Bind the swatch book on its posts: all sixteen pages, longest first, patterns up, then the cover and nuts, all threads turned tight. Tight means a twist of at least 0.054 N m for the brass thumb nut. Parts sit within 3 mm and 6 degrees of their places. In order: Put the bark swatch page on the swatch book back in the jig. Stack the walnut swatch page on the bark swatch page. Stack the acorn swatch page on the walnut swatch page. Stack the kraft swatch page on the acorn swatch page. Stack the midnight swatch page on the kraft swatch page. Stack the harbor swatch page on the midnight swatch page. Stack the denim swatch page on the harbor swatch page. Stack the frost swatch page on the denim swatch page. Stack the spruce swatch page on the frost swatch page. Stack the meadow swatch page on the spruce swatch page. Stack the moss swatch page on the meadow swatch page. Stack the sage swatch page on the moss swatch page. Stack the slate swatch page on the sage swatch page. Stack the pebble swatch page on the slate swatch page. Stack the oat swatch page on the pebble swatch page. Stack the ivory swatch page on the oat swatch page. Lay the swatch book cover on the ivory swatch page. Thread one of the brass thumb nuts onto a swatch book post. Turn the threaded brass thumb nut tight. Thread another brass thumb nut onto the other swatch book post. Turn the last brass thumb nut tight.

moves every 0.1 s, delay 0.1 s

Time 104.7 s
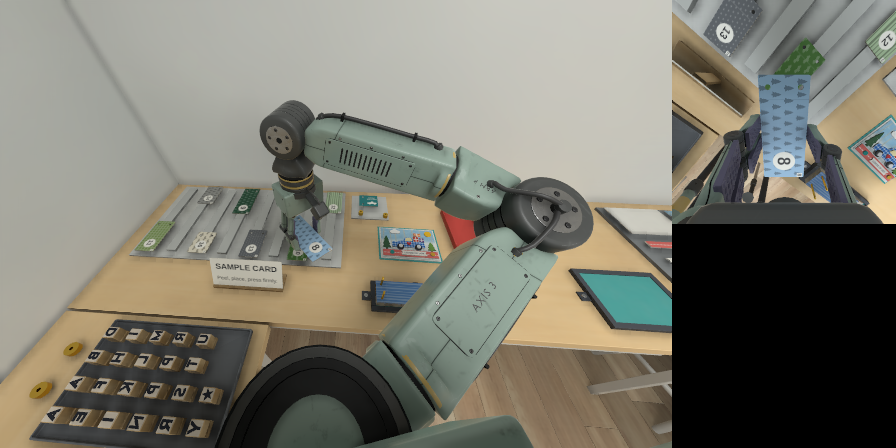C546 R489600335500600501573500569055e570556298 E489547

R561501478500479499500e536498432
R561503478499479499500e531502430
R562505477499478499500e524502427
R560508478499479500500e517505429
R560511478500479499500e511506429
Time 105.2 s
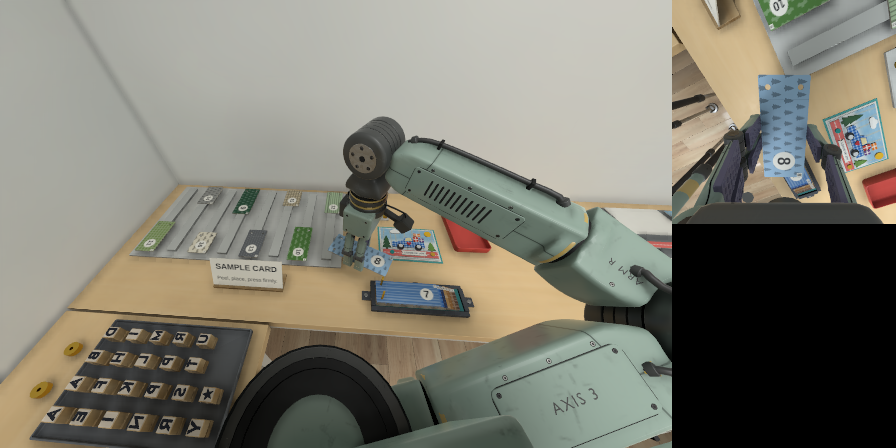C546 R520602323500600501541500591055e585557261 E489547

R558516479500479499500e507513434
R555520480500481499500e501511440
R546521484500484500500e499515452
R535519488500488499500e499517467
R523515492500492499500
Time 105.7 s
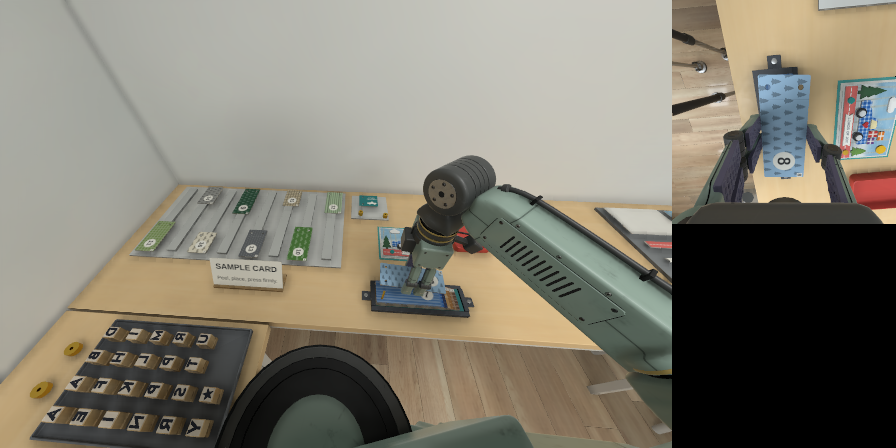C546 R547612314500600501510499600055e586565234 E489547

R514511495500495499500
R506506498
hold
hold
hold
hold
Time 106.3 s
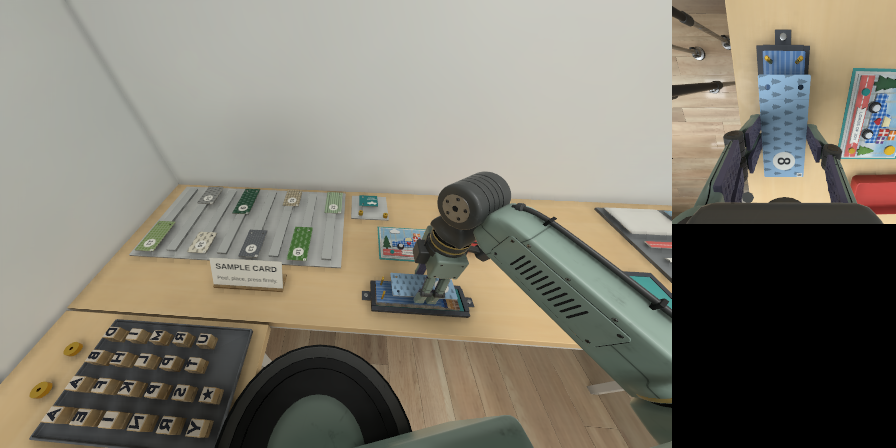C546 R549614313500600501507499600055e586568231 E489547

R496498500
R491497500
R487498501
R486500501
R488500501
R491500500
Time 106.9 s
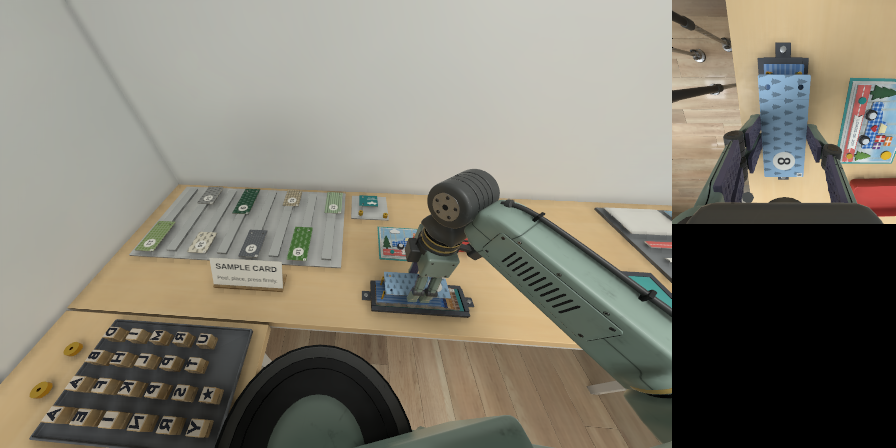C546 R544613313501600501507499600055e586567234 E489547

R494501500500500501500
R497502500
R499502500
R500503500
R500506500e499498500
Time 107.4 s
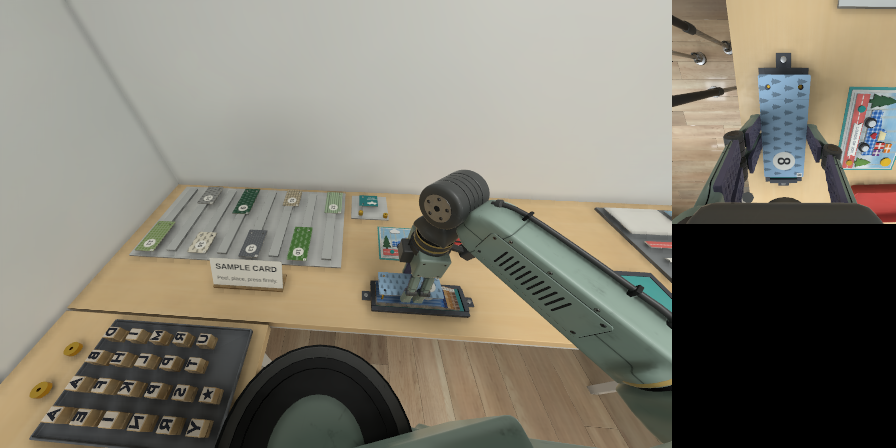C546 R542614313500600501507499600055e586567235 E489547

R500508500
R500511500
R500514500
R500514500
R500512500
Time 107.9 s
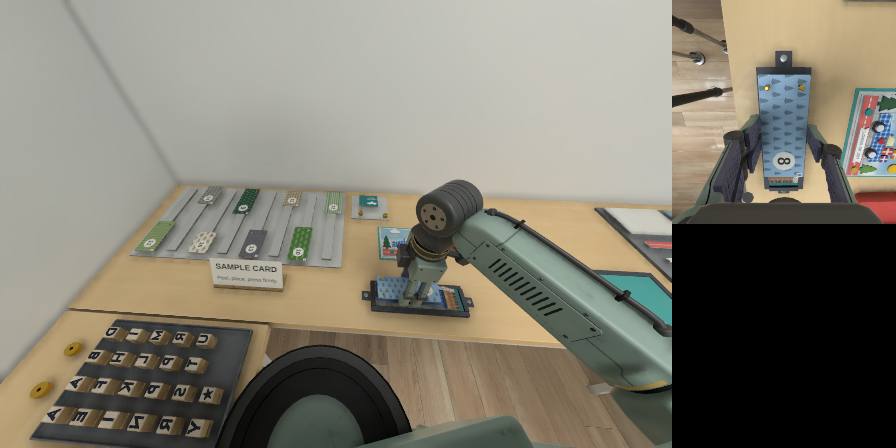C546 R542619313500600501507499600055e586570234 E489547

R500508500
R500504500500500500510
R500501500500500500505
hold
hold
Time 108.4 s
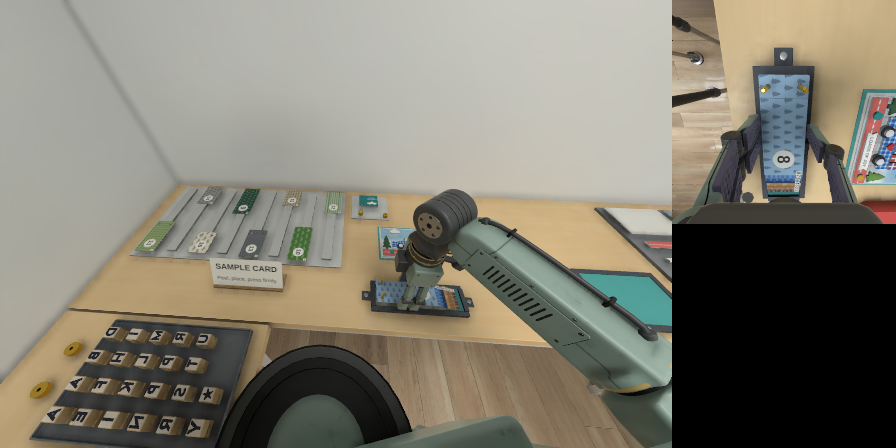C546 R542622313500600501507499600060e587571234 E489547

hold
hold
R500494500
R499487501
R496475503500502500500
R491466507500504500500e499476513
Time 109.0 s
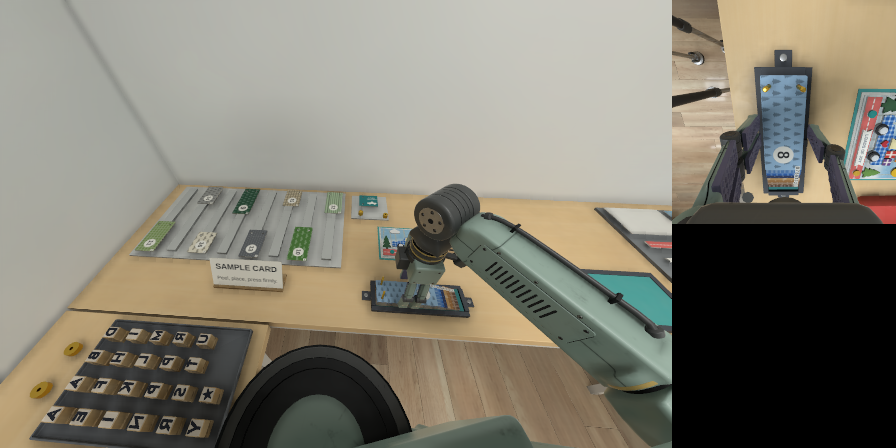C546 R541615314500600501509499600060e586569235 E489547

R481462514499507500500e498467527
R471465522499510500500e496464540
R459474531500515500500e492464554
R451485537500519500500e487466563
R446498539500520500500e482470567
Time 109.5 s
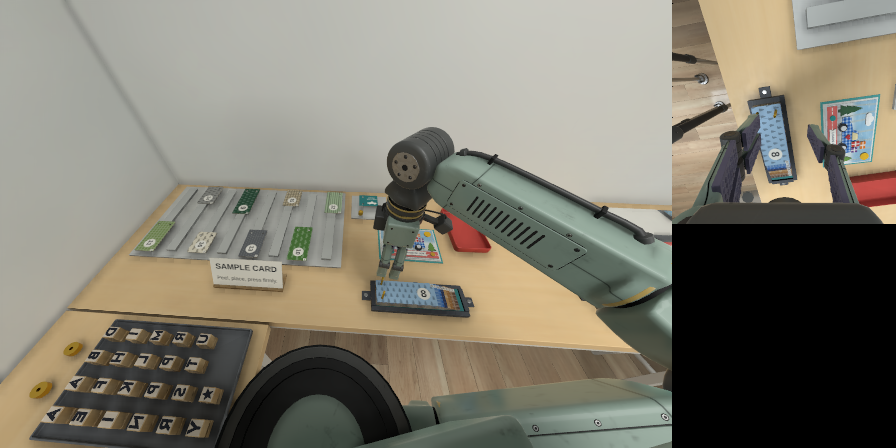C546 R525602326500600500530500596060e583550258 E489547

R445506540500520500500e480486570
R445510540501521500500e477498571
R445512540501521501500e472503569
R446513540501521501500e469510566
R446513540501520501500e464510561
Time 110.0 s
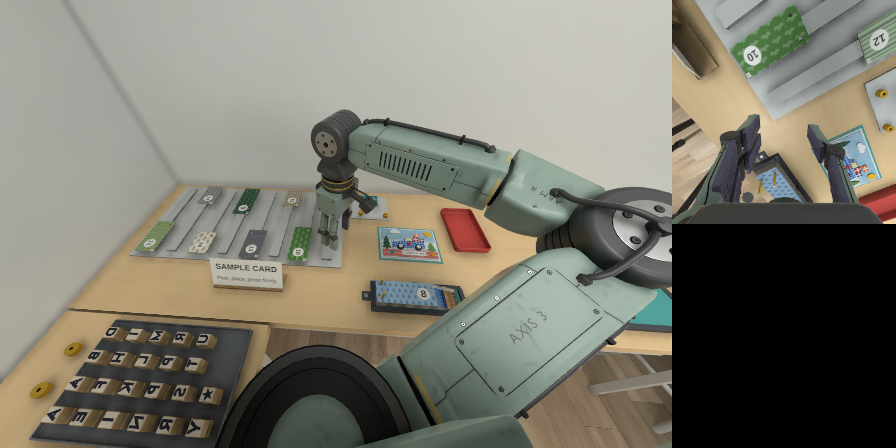C546 R496606347501600500562500578060e569548294 E489547

R446513540501520500500e457504556
R445514541501521500500e453500550
R446513540501521500500e450501545
R447513540501520501500e448504541
R446513541501520501500e446507537
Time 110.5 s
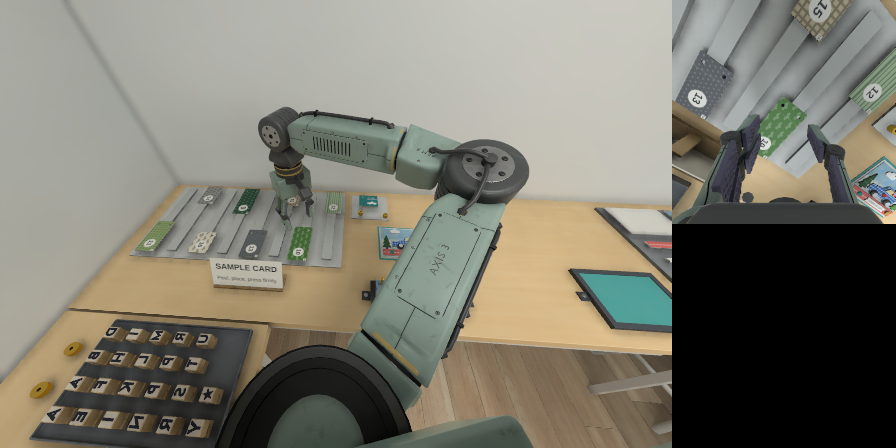C546 R465613369501600499588500548060e544549320 E489547

R446514541501521500500e443509533
R445514541501521500500e439512530
R446514541501521500500e438514525
R449514540501520500500e436516520
R449514539501520500500e432517515
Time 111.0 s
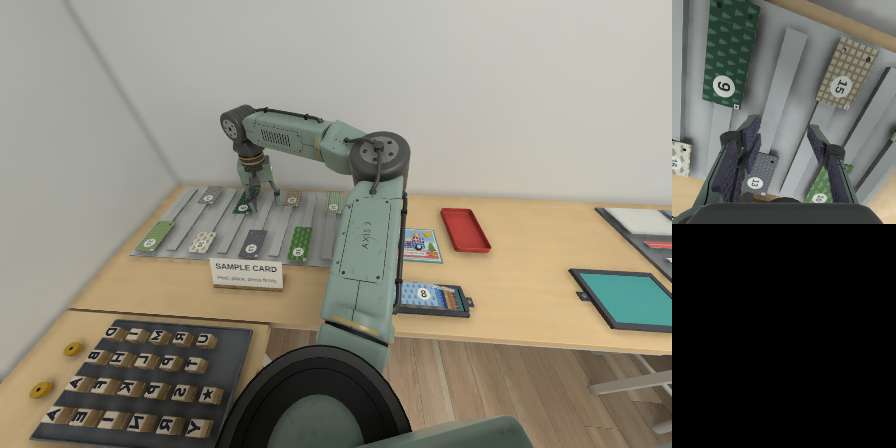C546 R440618388501600498599500516060e512555335 E489547

R455513534502517500500
R464511529502514500500
R476507521502510500500
R486506512501506500500
R494503507
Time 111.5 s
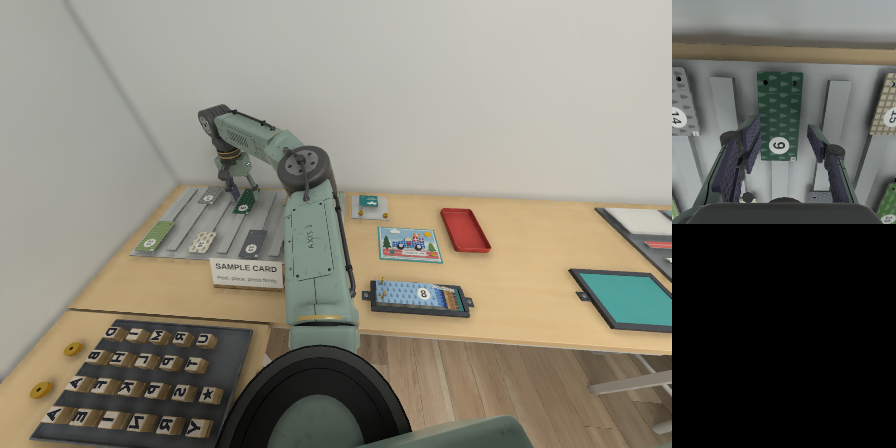C546 R422622400501600499600499493060e486562337 E489547

R499502503
hold
hold
hold
hold
R500503500
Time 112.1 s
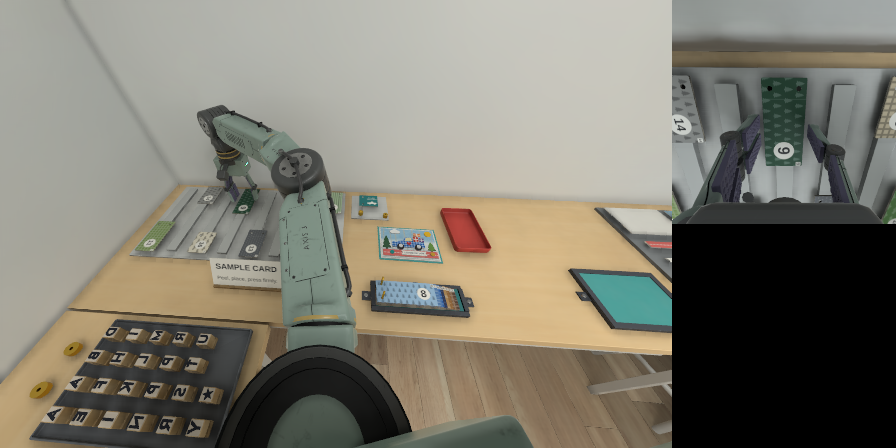C546 R422623401500600500600500493060e485563337 E489547

R500505500
R501508500
R501508500
R500507500
R499504500
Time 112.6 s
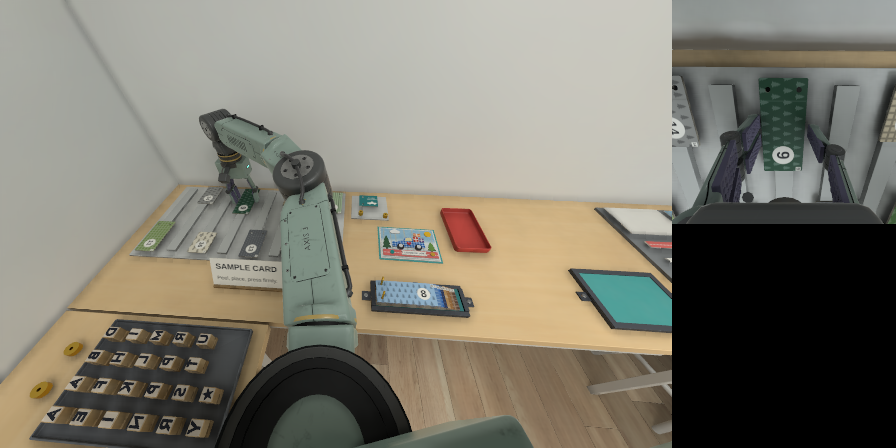C546 R423626401501600499600499493060e486564337 E489547

hold
R500501500
R500500500500500500488
hold
hold
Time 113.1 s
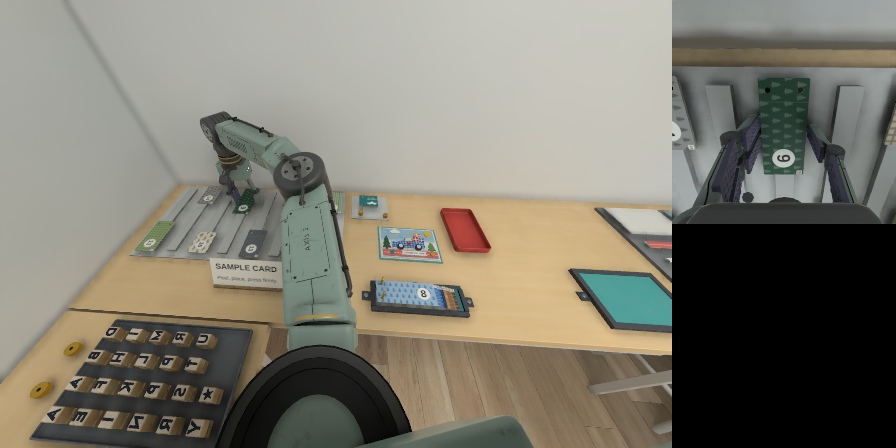C546 R422627401501600499600499493055e486565337 E489547

R500500500
hold
R500500500500500500492
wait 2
R500494500
R501487500
